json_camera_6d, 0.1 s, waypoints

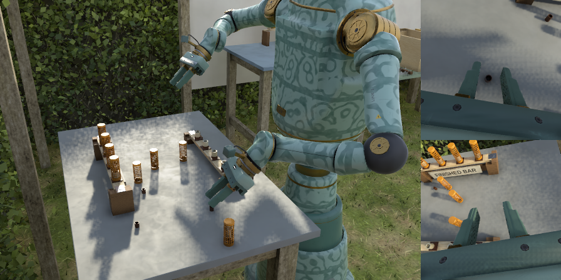R -120 -202 1423, -65 76 -8, -52 -36 78, 38. L 5 158 1093, -72 68 18, -18 -43 88, 32. Base. Camera 661, 0 -90 -44
{"right": {"position": [-0.120, -0.202, 1.423], "rotation": [-0.561, -0.545, -0.623, -0.515, -0.359, 0.778], "gripper": 0.038}, "left": {"position": [0.005, 0.158, 1.093], "rotation": [-0.674, -0.598, -0.434, -0.185, -0.432, 0.883], "gripper": 0.032}, "base": [0.000, 0.000, 0.000]}

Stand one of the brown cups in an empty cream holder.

{"right": {"position": [-0.120, -0.202, 1.423], "rotation": [-0.567, -0.547, -0.616, -0.506, -0.359, 0.784], "gripper": 0.038}, "left": {"position": [0.004, 0.161, 1.096], "rotation": [-0.675, -0.597, -0.434, -0.184, -0.433, 0.882], "gripper": 0.032}, "base": [0.000, -0.001, 0.000]}
